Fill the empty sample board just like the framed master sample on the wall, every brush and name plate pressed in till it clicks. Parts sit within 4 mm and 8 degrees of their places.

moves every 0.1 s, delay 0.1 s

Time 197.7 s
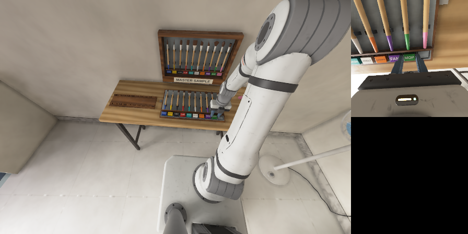C557 R562659357500600500600500491034e548525304

R520480516500497500500
R530485523500496500500
R537490528500495500500
R541495531500494500500
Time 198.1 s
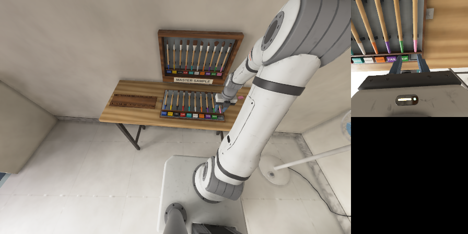C557 R571653364500600500600500496041e552526305

R541498532500493500500
R541500532500493500500
R541500532500494499500
R542500532501494499500
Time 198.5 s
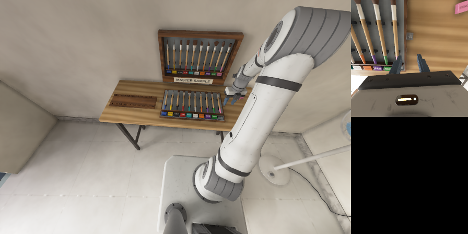C557 R588652378499600500600501506041e561533314

R542501532501494500500
R542503531501494500500
R541506531500494499500
R540510531500494499500
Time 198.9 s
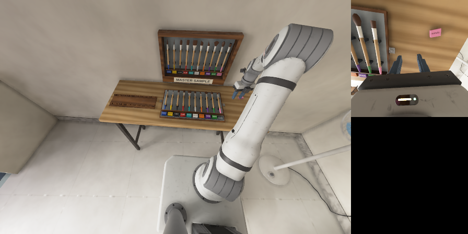C557 R606653391499600500599501514041e571544323

R537514529501494500500
R530516523501496500500
R521515516501497499500
R511512509
